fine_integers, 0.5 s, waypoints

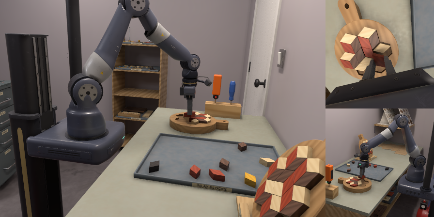R 434 269 86, 6 1 -100, 3 -100 0, 28. Base. Camera 513 -855 404, -17 95 -27, 98 19 4
43379,26925,8620,-31353,-498,-961,2757,0,0,0

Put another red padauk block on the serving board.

43375,26859,7368,-31316,-496,-1132,0,20,-14,4
